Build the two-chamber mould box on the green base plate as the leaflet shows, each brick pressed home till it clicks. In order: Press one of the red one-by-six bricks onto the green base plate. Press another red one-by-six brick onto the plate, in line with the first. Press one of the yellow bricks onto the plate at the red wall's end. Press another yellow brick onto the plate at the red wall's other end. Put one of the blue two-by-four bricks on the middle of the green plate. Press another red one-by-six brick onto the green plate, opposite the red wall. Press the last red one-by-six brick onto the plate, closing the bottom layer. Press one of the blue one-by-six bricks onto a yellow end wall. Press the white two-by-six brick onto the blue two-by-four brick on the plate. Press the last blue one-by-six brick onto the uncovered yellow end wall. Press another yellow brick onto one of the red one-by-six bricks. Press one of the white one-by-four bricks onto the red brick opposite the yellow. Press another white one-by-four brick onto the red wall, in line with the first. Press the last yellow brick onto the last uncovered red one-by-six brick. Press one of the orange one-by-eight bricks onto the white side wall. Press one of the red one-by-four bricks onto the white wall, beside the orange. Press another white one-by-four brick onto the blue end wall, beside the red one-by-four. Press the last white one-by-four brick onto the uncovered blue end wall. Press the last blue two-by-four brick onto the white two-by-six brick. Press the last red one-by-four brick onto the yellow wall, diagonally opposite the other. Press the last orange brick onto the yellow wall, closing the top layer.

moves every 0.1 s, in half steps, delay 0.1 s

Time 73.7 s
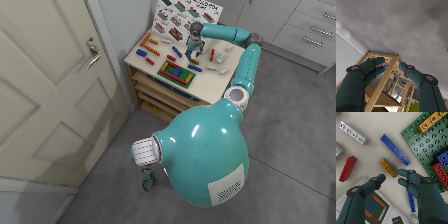C566 R551754457508600503407509464027t500478646i512521647m488521647e615692428 L475900268505566425579543544030t500524646i512477647m488477647e465787307

R579502525498552508500
R581502526499550506500
R577502526502546505500
R568502521502536505500
R558504518501526503500
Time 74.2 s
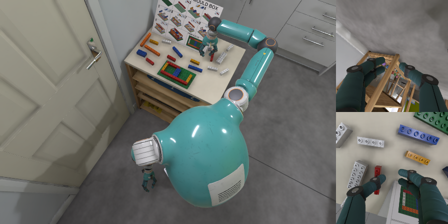C566 R572754464502600500401502512027t500478646i512522646m488521647e630690420 L475900268505566425579543544030t500524646i512477647m488477647e465787307

R540506514501516503500
R525510508500508500500
R512510504500504500500
R502510501
hold
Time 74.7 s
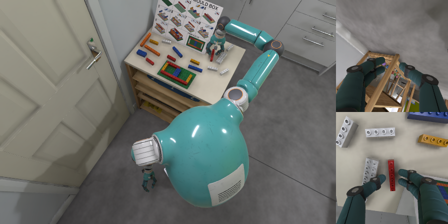C566 R582756467500600500404500526027t500478646i512522646m488521647e635690416 L475900268505566425579543544030t500524646i512477647m488477647e465787307

R500504500
R500502500
hold
hold
R501504498
R501510498500498500500
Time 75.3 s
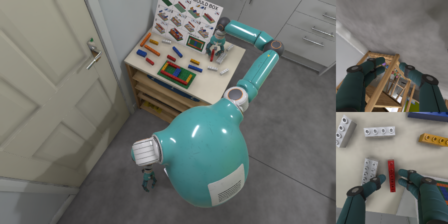C566 R582757467500600500404500526027t500478646i512522646m488521647e635690416 L475900268505566425579543544030t500524646i512477647m488477647e465787307

R501522498
R500528500t500504500i500496500m500496500
R500524500t500505500m500495500
R500516500t500505500i500496500m500495500e497496501
R500508500t500505500i500496500m500495500
